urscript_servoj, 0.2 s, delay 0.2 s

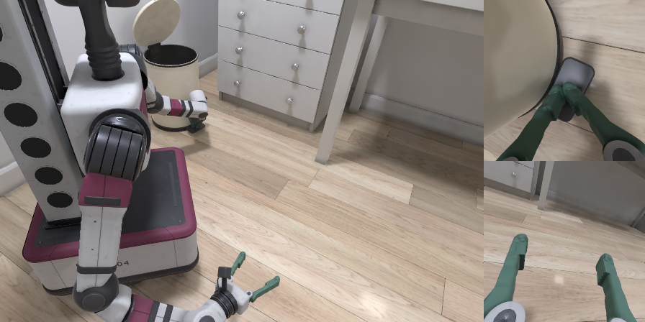R joints -22 24 77 -42 52 -131, 356 -289 163, 82 57 -10, 58 -81 7, 100. L joints 5 36 58 13 -65 -115, 308 604 38, -2 42 -91, 95 -26 -14, 0. Torso joints 98. Camera 157 -709 926, 22 73 -65, 97 -24 6
servoj([-0.3793, 0.4237, 1.3494, -0.7252, 0.9051, -2.2876]) # right
rq_move(0) # right
servoj([0.0872, 0.6362, 1.0144, 0.2214, -1.1337, -2.0032]) # left
rq_move(255) # left
set_torso([0.098])

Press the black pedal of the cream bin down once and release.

servoj([-0.3778, 0.4236, 1.3461, -0.7253, 0.9078, -2.2888]) # right
servoj([0.0624, 0.6588, 1.0948, 0.2412, -1.1900, -1.9922]) # left
rq_move(254) # left
